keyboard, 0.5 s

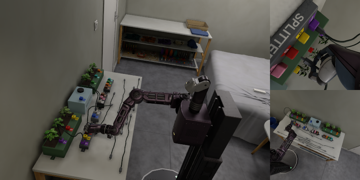R -205 971 956, -69 11 72, -73 -5 -69, 0, tips 15 28 90, 17 43 92, 5 38 53, -9 35 47, -18 35 43. Base. Camera 1075, 7 57 82, 99 -12 0

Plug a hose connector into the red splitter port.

> a2 f5 w2 i1 j4 thumb 0 1 0 index 1 -1 0
